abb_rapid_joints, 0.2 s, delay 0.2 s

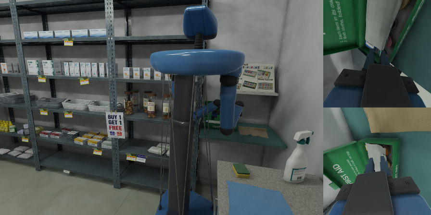R joints -6 4 117 15 -82 71, 559 -107 110, 57 32 -76, -67 -35 -65, 20. L joints -41 5 114 -42 -105 -37, 474 68 110, 52 40 -75, -68 -34 -65, 20. Torso joints 696. Base. Camera -1097 -694 594, 72 66 -23, 68 -74 2
T_ROB_R: MoveAbsJ [-6.0,3.8,116.5,15.2,-82.1,71.4], vmax, fine, tool0;
T_ROB_R: g_MoveTo 20.3;
T_ROB_L: MoveAbsJ [-40.6,5.4,114.3,-41.8,-104.6,-36.6], vmax, fine, tool0;
T_ROB_L: g_MoveTo 20.1;
Set_torso [696.4];
Set_base [0.0,0.0,0.0];

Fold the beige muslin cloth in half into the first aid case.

T_ROB_R: MoveAbsJ [-1.7,6.8,114.4,16.9,-85.2,68.4], vmax, fine, tool0;
T_ROB_R: g_MoveTo 26.3;
T_ROB_L: MoveAbsJ [-41.3,9.9,110.1,-39.8,-104.7,-35.7], vmax, fine, tool0;
T_ROB_L: g_MoveTo 27.1;
Set_base [-0.1,0.0,0.0];
